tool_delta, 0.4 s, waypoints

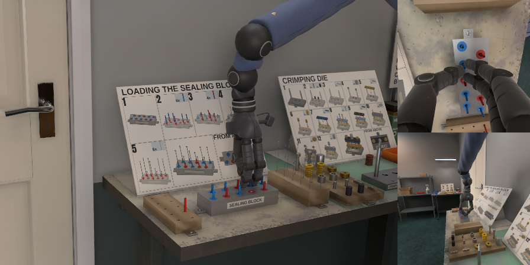R 142 498 1398, 9 99 -6, 36 -9 -93, 0, tips 0 -9 176, 15 10 179, -15 9 178. Base. Camera 559, 1 26 96, 100 -3 0

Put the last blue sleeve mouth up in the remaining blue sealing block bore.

R500500500500500500503t500496500i500504500m500504500 B500500500
